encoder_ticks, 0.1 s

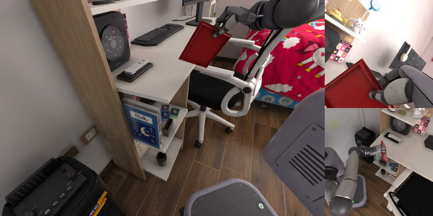R joints 134 47 77 138 51 72 -67, 449 -1 760, 54 33 -78, 84 -13 53, 0, tips 12 35 105, 16 47 105, 4 45 106, -11 44 102. Torso joints 490. Camera 12 315 903, 71 -21 -67, -31 -95 -3
3574,2588,2923,3620,2629,2872,1286,0,12,35,105,16,47,105,4,45,106,-11,44,102,490

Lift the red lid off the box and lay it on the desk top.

3571,2467,2891,3621,2473,2990,1391,1,11,50,99,16,34,100,4,40,103,-10,43,102,490
